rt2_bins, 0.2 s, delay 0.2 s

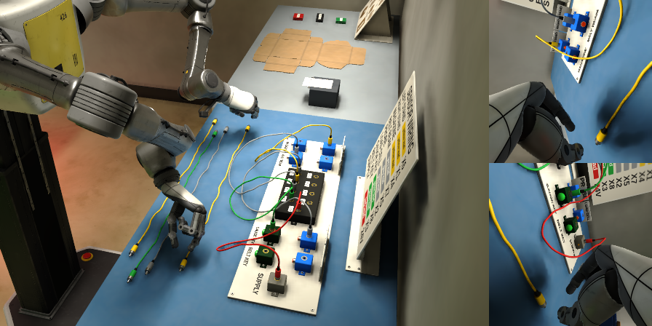R 550 -272 65, 0 -67 -74, 100 1 -1, 11, tips 15 31 134, 17 70 135, 6 47 80, -11 43 71. L 549 374 66, 0 67 -75, -100 0 1, 11, tips 15 -32 134, 16 -70 136, 7 -47 80, -11 -44 71. Base. Camera 908 -1108 926, -20 80 -57, 97 24 1

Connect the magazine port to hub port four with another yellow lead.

0 129 129 116 101 128 128 238 128 126 128 128 130 128 129 128 129 128 128 128 129 128 116 155 126 128 236 128 130 129 127 124 130 128 128 128 128 129 129 128 128 128
